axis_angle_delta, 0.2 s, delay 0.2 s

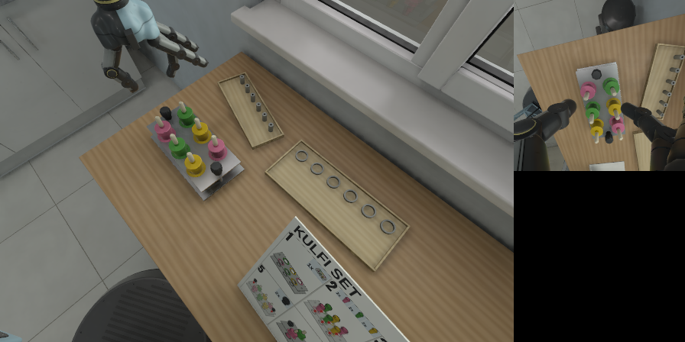R 697 -45 241, 0 0 -100, 68 -73 0, 71, tips 0 -49 176, 30 124 157, 0 45 178, -30 124 157. Base. Camera 304 -419 689, 42 13 -90, 26 -97 -2

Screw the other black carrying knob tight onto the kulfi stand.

position: -0.5 -0.8 3.4; rotation: -0.07 1.00 -0.01 0.5; gripper: 7.0; thumb: 0.0 0.1 0.0; index: 0.0 0.0 0.0; middle: 0.0 0.1 0.0; ring: 0.0 0.0 -0.1
base: 0.0 0.0 0.0
